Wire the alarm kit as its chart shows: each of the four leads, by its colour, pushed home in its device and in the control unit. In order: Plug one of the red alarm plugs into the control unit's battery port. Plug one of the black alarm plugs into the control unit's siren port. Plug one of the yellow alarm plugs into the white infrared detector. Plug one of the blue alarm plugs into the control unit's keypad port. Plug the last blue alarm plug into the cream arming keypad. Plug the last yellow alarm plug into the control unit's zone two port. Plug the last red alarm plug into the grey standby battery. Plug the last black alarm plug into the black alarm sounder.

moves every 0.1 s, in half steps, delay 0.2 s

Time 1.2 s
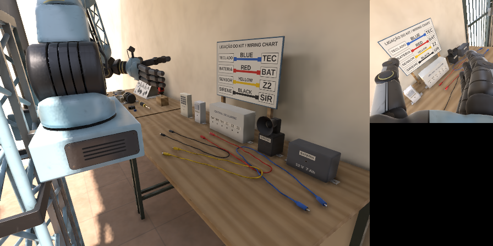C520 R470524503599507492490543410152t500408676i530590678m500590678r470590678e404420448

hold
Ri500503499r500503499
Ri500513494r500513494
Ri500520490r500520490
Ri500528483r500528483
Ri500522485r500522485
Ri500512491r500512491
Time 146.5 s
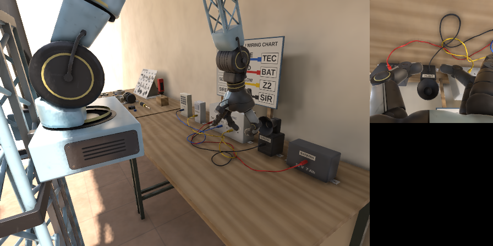C520 R547579435521597515446498584041t500467658i530623658m500531661r470625657e495409398

Rt500495507
Rt500498503
Rt500499501
R500500500
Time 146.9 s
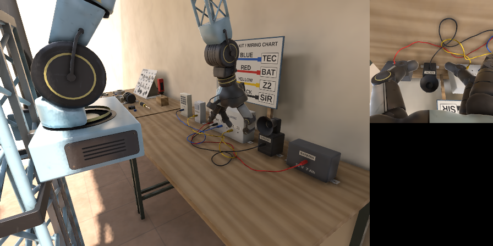C520 R543575433525596516449500586063t500456669i530623658m500543672r470625657e484403397

Rt500501499
hold
Rt500500499
Rt500499500
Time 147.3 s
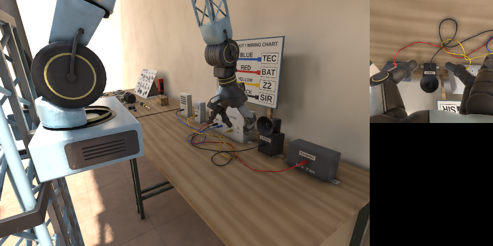C520 R543575433525596515449500586064t500456670i530623658m500543672r470625657e484403397

hold
hold
hold
hold
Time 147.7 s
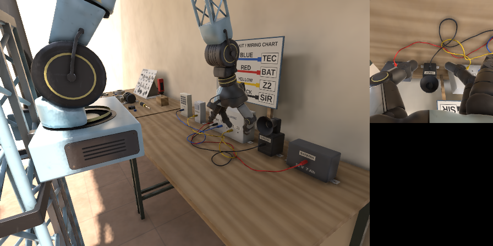C520 R543575433525596515449500586064t500456670i530623658m500543672r470625657e484403397

hold
hold
hold
hold
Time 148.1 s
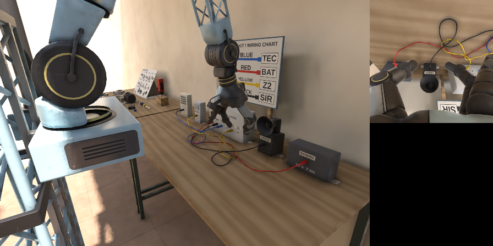C520 R543575433525596515449500586064t500455670i530623658m500543672r470625657e484403397

done
